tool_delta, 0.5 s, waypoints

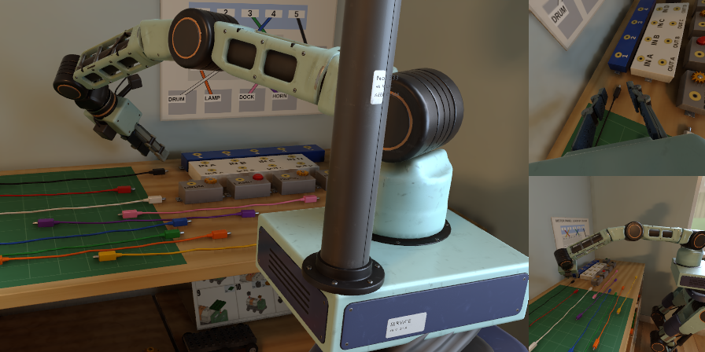R -234 433 1350, 42 68 60, 82 0 -58, 46. Base. Camera 501, 2 34 94, 100 -6 0

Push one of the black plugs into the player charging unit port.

R484495536499501500491 B500500500
